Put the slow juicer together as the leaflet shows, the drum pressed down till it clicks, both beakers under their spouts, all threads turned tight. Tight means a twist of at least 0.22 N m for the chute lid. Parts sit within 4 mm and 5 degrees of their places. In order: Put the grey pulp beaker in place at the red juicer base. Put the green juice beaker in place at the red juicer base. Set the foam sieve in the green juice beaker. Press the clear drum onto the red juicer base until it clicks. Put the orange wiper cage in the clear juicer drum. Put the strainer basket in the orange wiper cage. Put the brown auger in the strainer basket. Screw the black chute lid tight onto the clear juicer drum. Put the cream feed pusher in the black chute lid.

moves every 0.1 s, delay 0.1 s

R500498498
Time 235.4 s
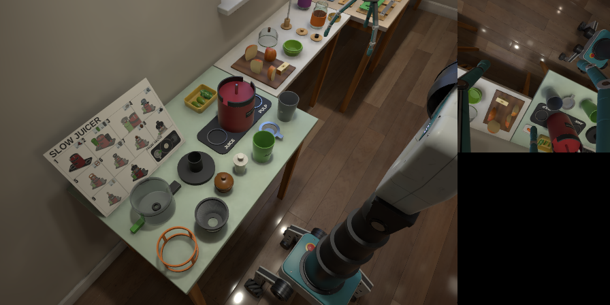C555 R611659485500600500435500424175t500404700i583548700m417548700e691594440

B500505500
B500517500
R499498497 B500534500
B500549500
B500556500
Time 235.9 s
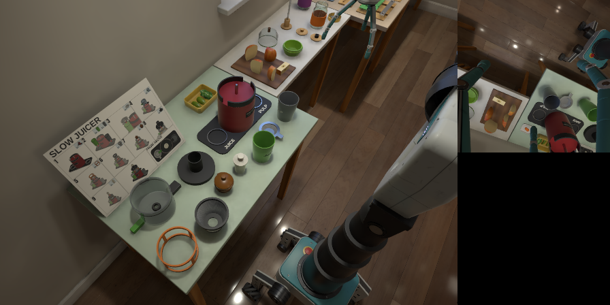C555 R602660475500600499435499424175t500404700i583548700m417548700e683594432

B500555501
B500547501
B500532500
B500513500
hold
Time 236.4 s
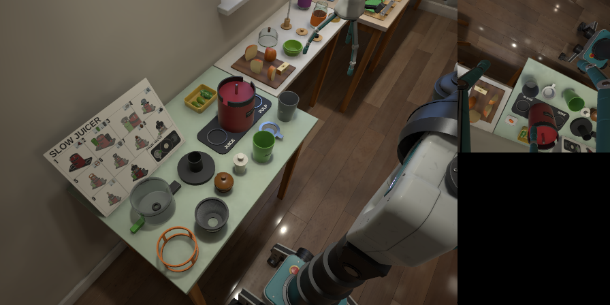C555 R587658457501600501435501424175t500404700i583548700m417548700e669594415

hold
hold
hold
hold
hold
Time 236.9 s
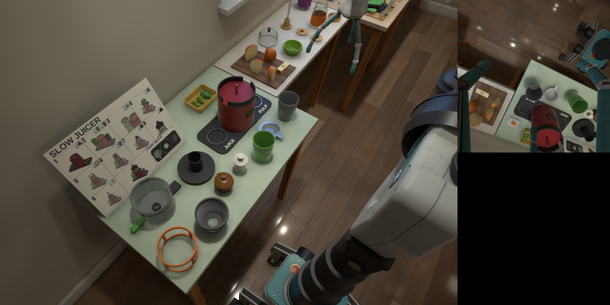C555 R591660462500600499435499424175t500404700i583548700m417548700e670594416

hold
hold
hold
hold
hold
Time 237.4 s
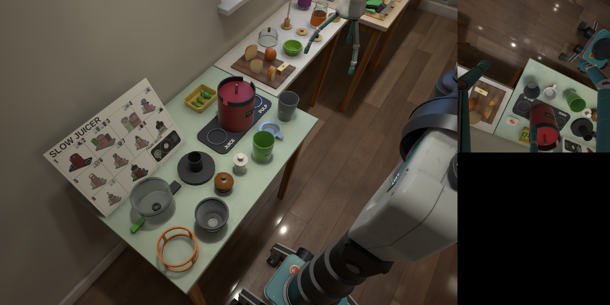C555 R589659460500600500435500424175t500404700i583548700m417548700e670594416

hold
hold
R494509500t500505500i496498500m504498500
R487521501t500510500i491495500m509495500
R477537504t500512500i490494500m510494500
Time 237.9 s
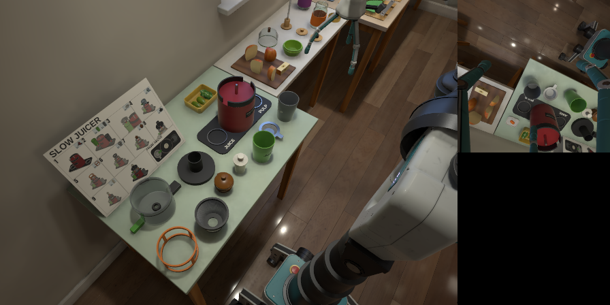C555 R588662461500600500435500424168t500410700i578545700m422545700e669595417

R469548506t500511500i491495500m509495500
R464556507t500511500i491495500m509495500
R462561506t500511500i491495500m509495500
R462563507t500511500i491495500m509495500
R462563507t500511500i491494500m509494500
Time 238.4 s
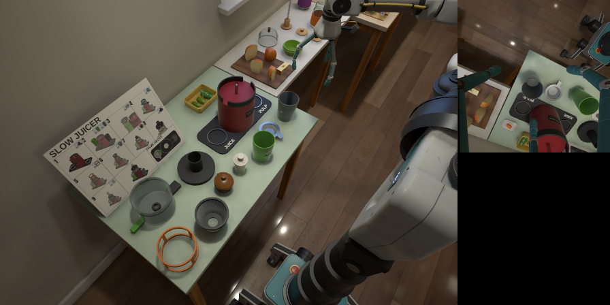C555 R575684464501600499435500424131t500429700i563536700m437536700e657603425

R463562507t500511500i490494500m510494500
R465559506t500511500i490494500m510494500
R471551505t500504500i490495500m510495500
R479540503t500511500i486492500m514492500e477518507
R487525501t500502500i499500500m501500500
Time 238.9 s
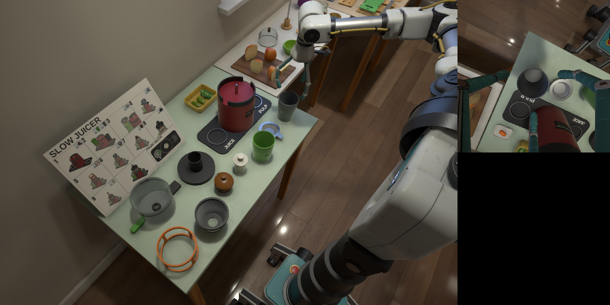C555 R562707467501600499435500424096t500444700i546527700m454527700e644615430

Rt500507499i493496499m508496499
Rt500498500i504502500m496502500
Ri502501500
hold
hold
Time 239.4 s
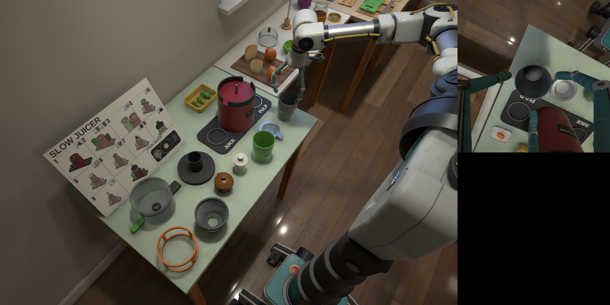C555 R560710467500600500435500424095t500446700i547527700m453527700e642616431

hold
hold
R500497498
R500497497
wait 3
R501507500
R502515500
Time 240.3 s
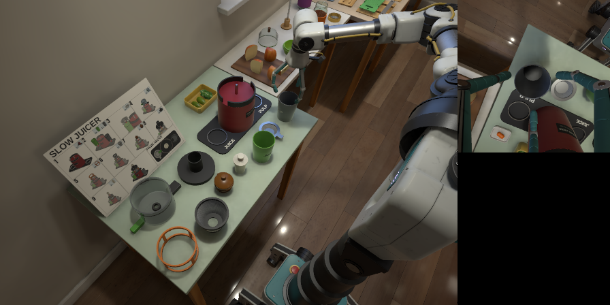C555 R560709467500600500435500424095t500446700i547527700m453527700e642616431

R502524500
R501527499
R501523499501500500500
R500517499t500502500i498499500m502499500
R501510499t500508500i493496500m507496500
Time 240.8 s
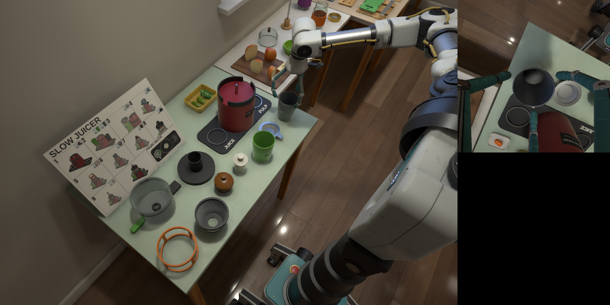C555 R561719468500600500435500424095t500446700i546527700m453527700e641619431

Rt500511500i490494500m510494500
Rt500512500i490494500m510494500
Rt500501500i499499500m501499500
Rt500505499i491495499m509495499
Rt500512498i483490497m517490497
Rt500517497i478488496m522488496
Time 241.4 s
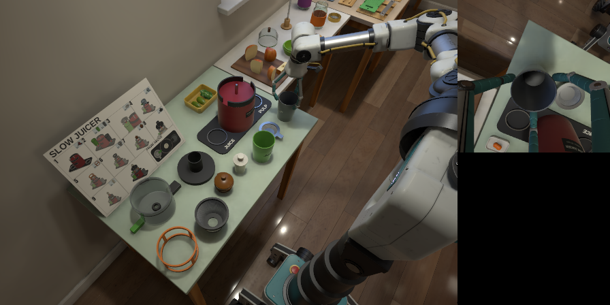C555 R561721468500600500435500424078t500455700i539522700m460522700e641620431

hold
R498493500
R493484502t500514498i479488496m522488496
R482477508
R468475516
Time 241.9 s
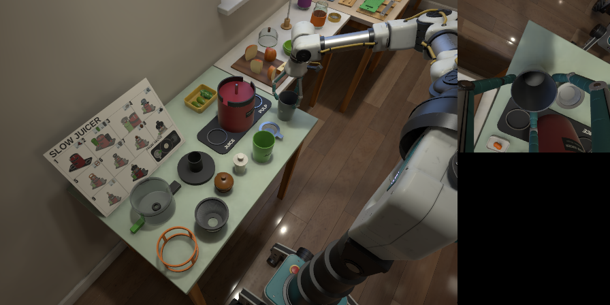C555 R560719468500600500435500424076t500457699i539522700m461523700e640619431

R455477524
R445481530
R441485532
R441489531500500500500e430510507
R446491528e432504505
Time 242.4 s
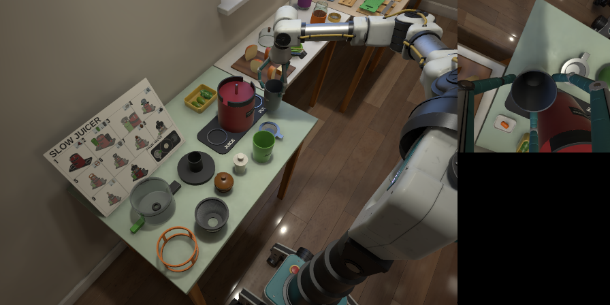C555 R539711480500600500435500424076t500457699i539522700m461523700e618624435

R455495523e440502502
R468502516e454505499
R482512509e470508497
R493515503
R498511500
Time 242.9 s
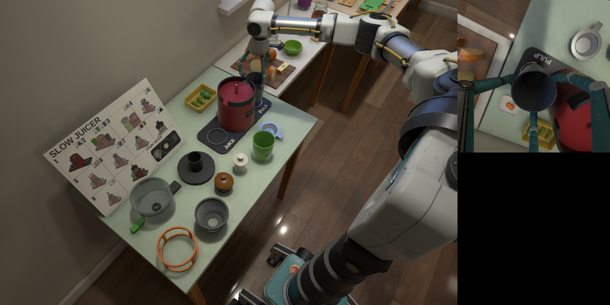C555 R526712487500600499435500424076t500457699i539522700m461523700e601626435

hold
hold
hold
Ri478489496m522489496
R501499499
R501503499
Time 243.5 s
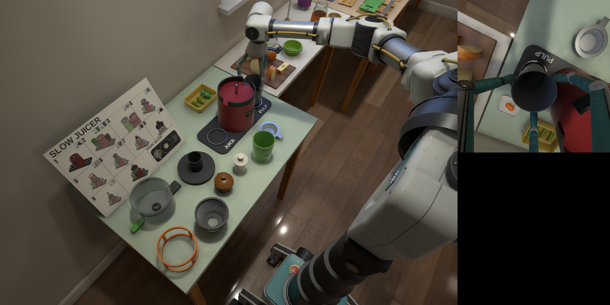C555 R526715488500600500435500424076t500457699i539523700m461523700e601626435

R501507499
R501510499
R501510499t500510499i483491497m517491497
Rt500503499i494497499m506497499
R500502498t500499500i501500500m499500500
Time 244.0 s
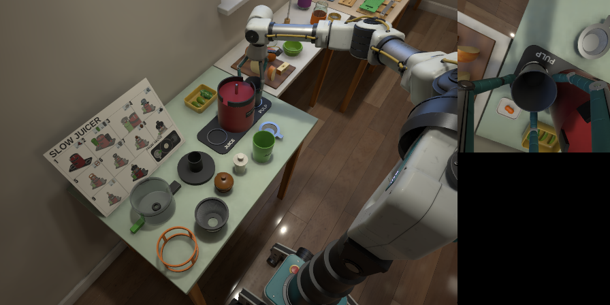C555 R526719488500600500435500424077t500457699i539523700m460523700e600628434

Rt500499500i501501500m499501500
Rt500499500i501501500m499501500
Rt500498500i502501500m498501500
Rt500494500i505503500m496503500
Rt500492500i506503500m494503500
Rm496502500
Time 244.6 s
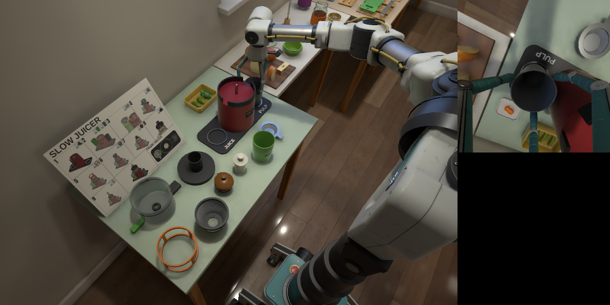C555 R526719488500600500435500424088t500451699i544525700m456526700e600628434

hold
hold
hold
R501487498
R501474498
R500455496500499500500
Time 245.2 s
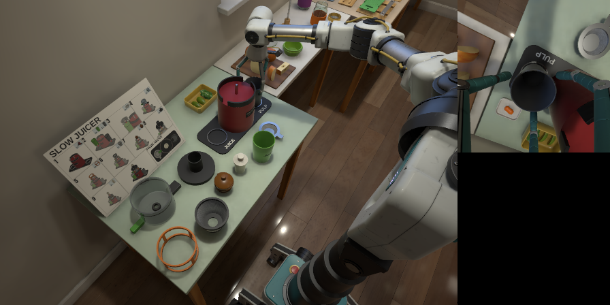C555 R526716488500600500435500424094t500446699i546527700m453527700e601627434

R500443492500497500500
R501438484500495499500
R502440474500494499500
R503449462500493499500
R504460451500493500500e526486503
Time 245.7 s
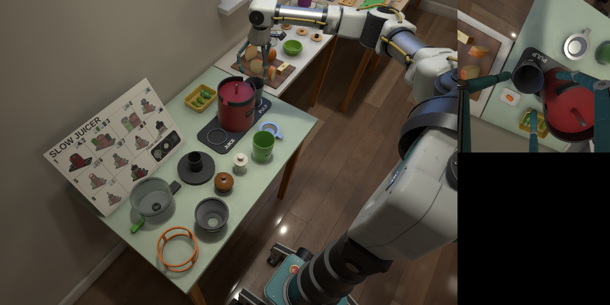C555 R526695481500600501440501420094t500446699i547527700m453527700e608620437

R505476441500492500500e528491501
R506489434499492500500e528496499
R505502429499492500500e523501498
R505511428499492500500
R505518428499493500500
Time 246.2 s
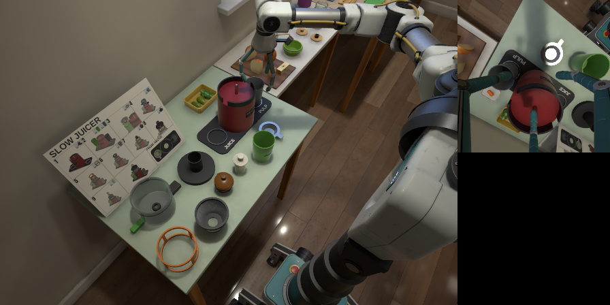C555 R528690456500600501449501414094t500446699i547527700m453527700e618618436

R506523429499493500500
R506527430499493499500
R505529432499492500500
R504529435499492500500
R504529439499492500500
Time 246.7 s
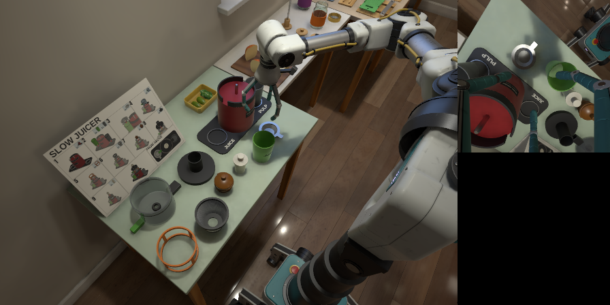C555 R530701430500600501458501409094t500446699i547527700m453527700e621623435

R504527448499493500500
R503523460500494500500
R502515475
hold
hold
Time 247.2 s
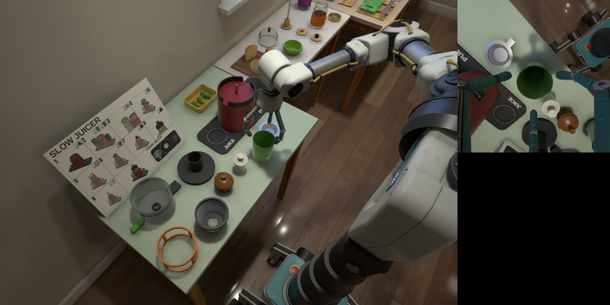C555 R531710415500600501464501407094t500446699i547527700m453527700e620629433

hold
hold
R500507499499500500500
R500516500
R500524500
R500527499
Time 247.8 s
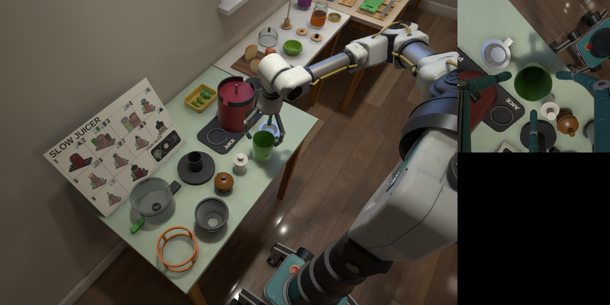C555 R531715415500600499465500406094t500446699i547527700m453527700e620631433

R500523499
R500517499
R500509499
hold
hold
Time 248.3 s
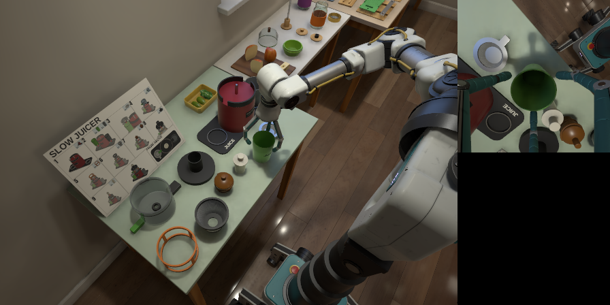C555 R531721415500600500465500407094t500446699i547527700m453527700e620633432

Rt500503501i498499500m502499500
Rt500509501i493496500m507496500
R500500499t500512500i490494500m510494500
Rt500512500i490494500m510494500
Rt500501500i498499500m502499500
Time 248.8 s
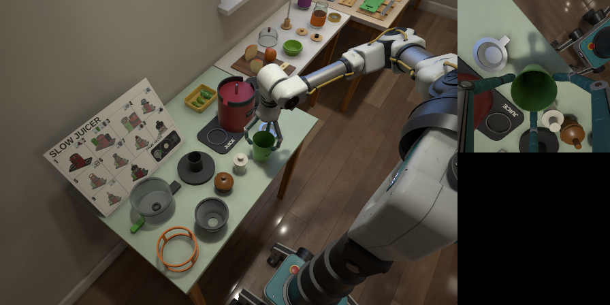C555 R531721415500600500465500407079t500455700i540523700m460523700e620633431

Rt500506499i491495499m509495499
Rt500513498i482490497m518490497
Rt500517497i478487496m522487496
R500499498
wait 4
R500500498
hold
hold
R500488498500497500500
R498474498500493500500
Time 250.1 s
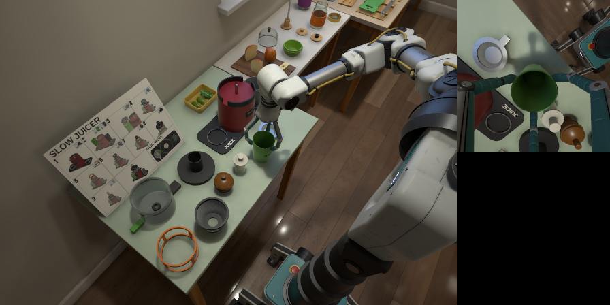C555 R531721415500600499465500406076t500457699i539523700m461522700e620633431

R494456498501489500500e498479508
R489443497501486500500
R480438495500484500500
R470440493500483500500i478488496m522488496
R457451493500482500500
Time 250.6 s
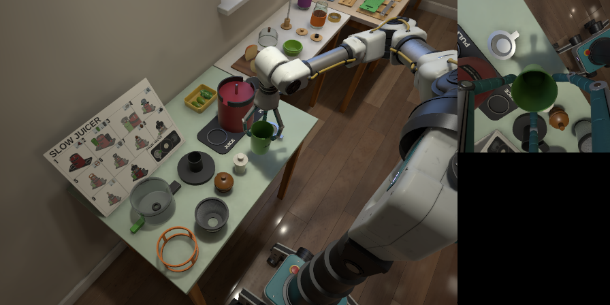C555 R526701414500600500483500402076t500457699i539523699m461523700e615626435

R447466494500482500500
R440484500500482500500
R438500509500483500500
R442514521500483500500
R448524532500483500500
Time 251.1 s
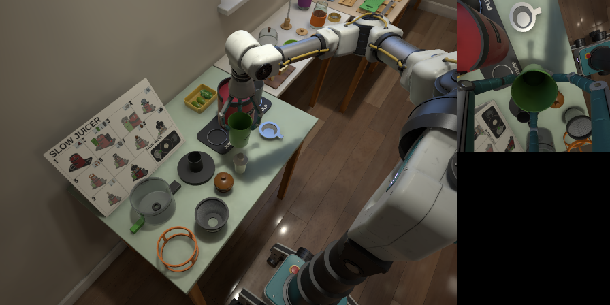C555 R504695415501600499507499400076t500457699i539523699m461523700e593625434

R455530542501482501500
R462533547501483501500
R470532547501484501500
R478530541501487501500
R487529528
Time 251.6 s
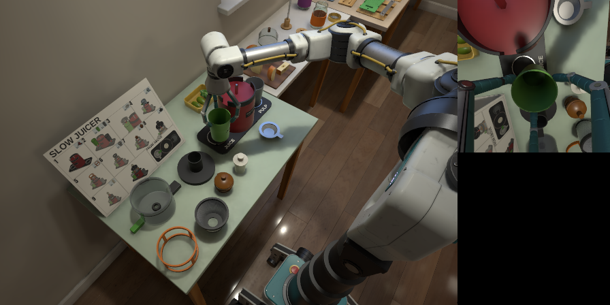C555 R488707433501600499530499404076t500457699i539523699m461523700e579628430

R494528515
R498520504
hold
hold
hold
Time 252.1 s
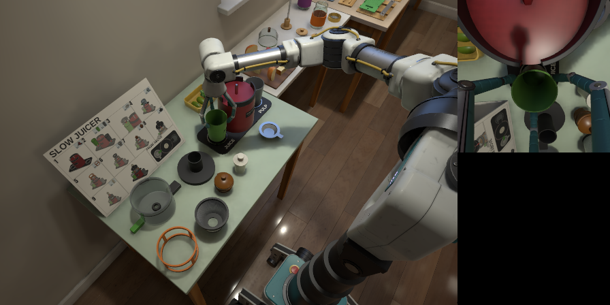C555 R486715437500600500533500405076t500457699i539523699m461523700e577631428

Rt500514498m522489496
hold
R501501499
R501504500e499499500
R501508500
R501509500
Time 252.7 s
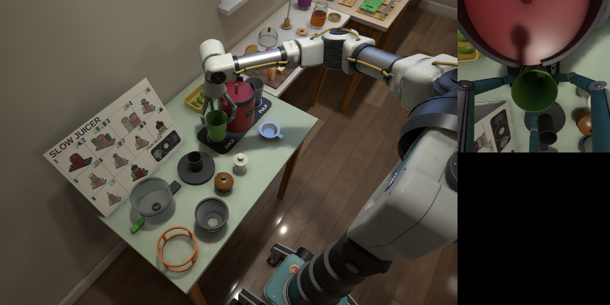C555 R487717437500600500533500405076t500457699i539523700m461523700e577631428

R501508499t500507499i489494498m511494498
Rt500501500i500500501m500500501
Rt500499500i501500500m499500500
Rt500498500i501501500m499501500
Rt500498500i501501500m499501500
Rt500498500i502501500m498501500
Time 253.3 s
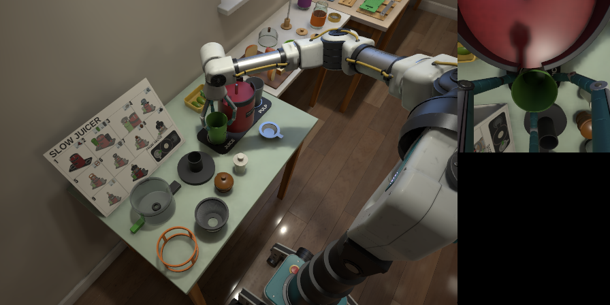C555 R487719437500600500533500405081t500455699i541524700m459524700e577632428

Rt500491500i507504500m494504500
Rt500492500i505502499m495503499
hold
Rm499500500
hold
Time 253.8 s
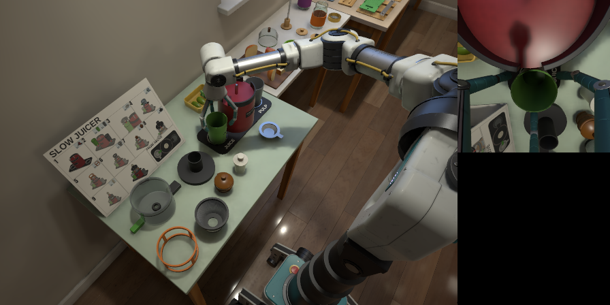C555 R487719437500600500533500405095t500446699i546527699m453527700e577632428

hold
R500487499t500497501i503502501m497501500
R501474498
R504458495501499500500t500498500m498501500
R511450489
R522449480
R533453471500498500500
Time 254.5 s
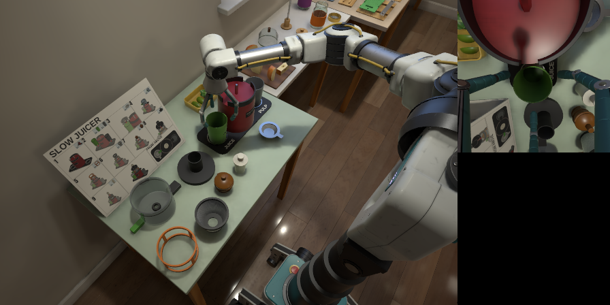C555 R489705435500600501533501406100t500444700i549528700m451528700e582626431

R545464465
R553473464500498499500e548489512
R558484469499498499500e552491510
R561492477499498499500e556490508
R560499491499498499500e558492505
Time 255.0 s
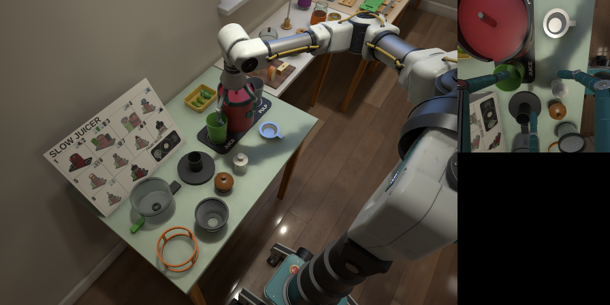C555 R507695424499600501536501407100t500444700i549528700m451528700e601622436

R557503505
R554509521499498499500
R550514533
R545524540500498499500
R539534542500498500500
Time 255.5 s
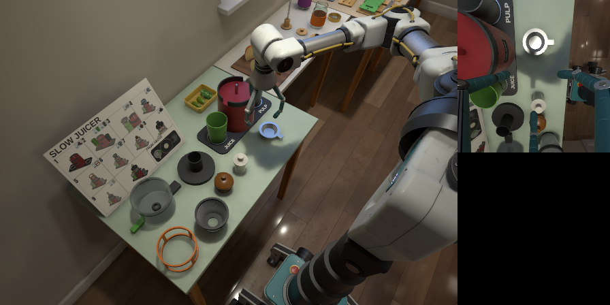C555 R529698429500600500538500407100t500444700i549528700m451528700e622619436

R531546538
R524555532500498500500
R517561522501498500500
R511562515501498500500
R506554508
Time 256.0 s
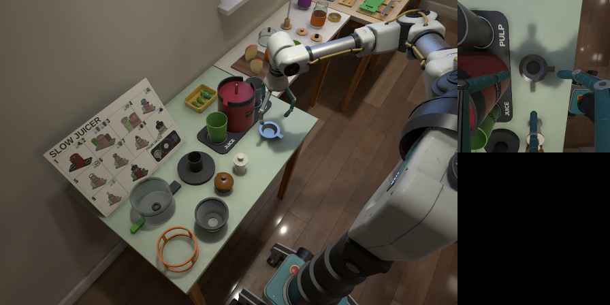C555 R540718443500600499540499408100t500444700i549528700m451528700e628624433

R503543503501499500500
R501527500501499500500
hold
hold
hold
